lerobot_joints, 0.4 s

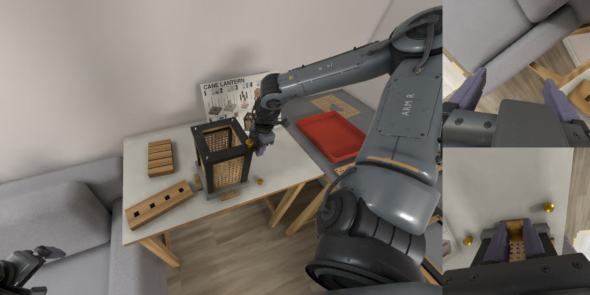R joints 12 124 -39 120 -53 17 60, 276 -559 132, 0 0 -100, -77 64 0, 24. L joints 39 -11 -6 83 -12 -108 23, 638 95 127, 25 -7 -96, 0 -100 7, 94. Torso joints 411. Base. Head -63 48. Camera 196 -70 683, 30 -59 -75, -89 -46 0
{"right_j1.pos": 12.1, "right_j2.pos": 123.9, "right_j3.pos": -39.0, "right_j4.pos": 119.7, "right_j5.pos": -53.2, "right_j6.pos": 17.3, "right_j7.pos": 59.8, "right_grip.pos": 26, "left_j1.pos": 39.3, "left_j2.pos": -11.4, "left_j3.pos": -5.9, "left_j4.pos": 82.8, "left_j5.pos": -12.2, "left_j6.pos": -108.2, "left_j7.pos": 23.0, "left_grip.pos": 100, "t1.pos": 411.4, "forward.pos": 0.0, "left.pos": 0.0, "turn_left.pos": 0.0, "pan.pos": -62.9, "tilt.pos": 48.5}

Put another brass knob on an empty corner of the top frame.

{"right_j1.pos": 12.6, "right_j2.pos": 128.5, "right_j3.pos": -34.4, "right_j4.pos": 118.9, "right_j5.pos": -55.7, "right_j6.pos": 24.0, "right_j7.pos": 51.8, "right_grip.pos": 0, "left_j1.pos": 39.4, "left_j2.pos": -11.4, "left_j3.pos": -5.9, "left_j4.pos": 82.7, "left_j5.pos": -12.2, "left_j6.pos": -108.3, "left_j7.pos": 23.0, "left_grip.pos": 100, "t1.pos": 411.0, "forward.pos": 0.1, "left.pos": 0.1, "turn_left.pos": 0.0, "pan.pos": -62.9, "tilt.pos": 48.5}
